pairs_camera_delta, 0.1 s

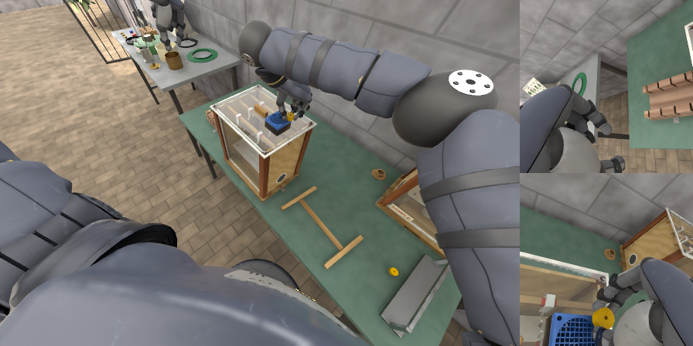R 91 -175 520, 0 55 84, 97 -21 14, 14, tips 12 30 123, 25 56 124, 6 60 125, -10 43 56, -22 42 51. L -233 -353 466, -29 43 85, -36 78 -51, 16, tips 15 -25 124, 16 -68 126, 6 -43 74, -10 -40 66, -21 -39 59. Base. Head 21 56. Camera 1417, 0 -55 -83

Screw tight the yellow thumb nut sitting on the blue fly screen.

R: position x=+1 y=+0 z=-1 rotation rx=+0.0 ry=+1.7 rz=+2.5 grip=-13 thumb thumb_x=+16 thumb_y=+30 thumb_z=-13 index index_x=-4 index_y=-14 index_z=-6 middle middle_x=-1 middle_y=-18 middle_z=-9 ring ring_x=+0 ring_y=+0 ring_z=+0 little little_x=+0 little_y=+0 little_z=+0 | L: position x=+1 y=+0 z=-1 rotation rx=+0.1 ry=+0.0 rz=+0.0 thumb thumb_x=+0 thumb_y=+0 thumb_z=+0 index index_x=+0 index_y=+0 index_z=+0 middle middle_x=+0 middle_y=+0 middle_z=+0 ring ring_x=+0 ring_y=+0 ring_z=-1 little little_x=+0 little_y=+0 little_z=+0 | base forward=+0 left=+0 turn_left=+0.0 | head pan=-0.1 tilt=+0.0
